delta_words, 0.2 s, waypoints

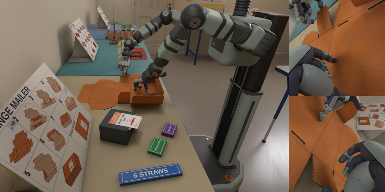R -101 479 1082, -13 98 -12, -9 -13 -99, 31, tips 12 8 91, 13 68 92, 5 37 62, -8 34 55. L 2 507 922, -2 100 1, 71 3 -71, 60, tips 12 12 103, 12 -85 105, 6 -37 62, -9 -34 55. Base. Camera 1318, 2 50 87, 100 -4 0

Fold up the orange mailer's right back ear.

R right 2 up 13 near 16 tipaway 0 close 5t502504498i500500500m500500500r500500500 L right 1 down 12 near 2 tipaway 0 close 15t500481504i502510502m500500500r500500500 B500500500
